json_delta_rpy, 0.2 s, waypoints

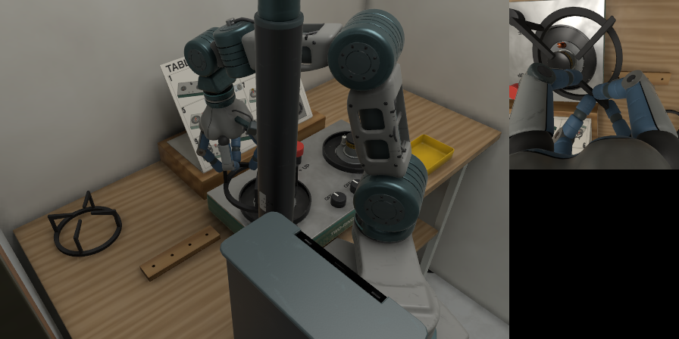R 67 426 234, 9 -10 -99, -68 72 -14, 54, tips 0 -36 156, 10 0 147, 0 36 158, -9 0 146. Base. Camera -377 -168 832, 49 59 -64, 76 -65 -2

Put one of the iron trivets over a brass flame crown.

{"arm": {"position": {"x": 46.2, "y": 10.6, "z": -9.1}, "rotation": {"roll": 0.0, "pitch": -0.7, "yaw": 0.5}, "grip": 0.24, "thumb": {"thumb_x": 0.0, "thumb_y": 38.3, "thumb_z": -21.6}, "index": {"index_x": -20.0, "index_y": 0.0, "index_z": -14.5}, "middle": {"middle_x": 0.0, "middle_y": -55.0, "middle_z": -42.0}, "ring": {"ring_x": 19.9, "ring_y": 0.0, "ring_z": -14.4}}}
